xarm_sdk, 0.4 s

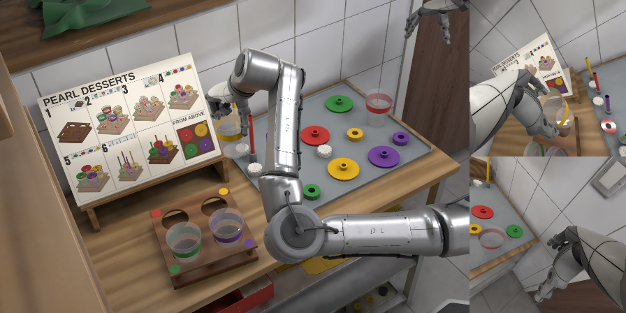R 674 -272 246, 0 0 -100, 94 34 0, 104, tips 9 -10 133, 25 112 135, 6 113 135, -11 113 131. L 634 479 321, 0 0 -100, -97 -26 0, 52, tips 11 -4 134, 17 -97 136, 7 -48 68, -11 -47 60. Base. Camera -221 953 1112, 64 -36 -68, -55 -83 -8
right.set_servo_cartesian([674.4, -271.8, 246.5, -179.9, 0.0, 110.0])
right.set_gripper_position(850)
right.move_thumb(8.8, -10.0, 133.1)
right.move_index(24.9, 112.2, 134.9)
right.move_middle(6.5, 112.7, 135.3)
right.move_ring(-11.3, 113.1, 131.3)
left.set_servo_cartesian([634.1, 479.0, 320.5, 179.8, -0.2, -75.1])
left.set_gripper_position(430)
left.move_thumb(11.0, -4.1, 133.7)
left.move_index(16.9, -97.3, 135.6)
left.move_middle(7.0, -48.3, 67.9)
left.move_ring(-10.8, -46.9, 60.2)
base.move(0.0, 0.0, 0.0)

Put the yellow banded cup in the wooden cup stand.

right.set_servo_cartesian([674.5, -271.8, 246.5, -179.9, -0.1, 110.0])
right.move_ring(-11.4, 113.0, 131.4)
left.set_servo_cartesian([638.2, 537.7, 268.5, 180.1, 0.1, -65.7])
left.set_gripper_position(308)
left.move_thumb(10.8, -16.3, 134.3)
left.move_index(17.2, -86.1, 136.6)
left.move_middle(7.0, -48.1, 68.2)
left.move_ring(-10.8, -46.2, 60.3)
